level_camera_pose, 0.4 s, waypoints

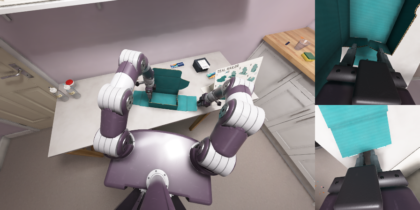R 343 817 443, -22 96 19, 22 -14 97, 20. L -59 757 505, 0 100 1, -13 1 -99, 63. Base. Camera 843, 0 88 47, 100 0 0
R586704361478596519522486597020 L485689376500600501487501401063 B500500500

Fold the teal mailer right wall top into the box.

R581699361462592514524495597020 L485691376500600500487500401064
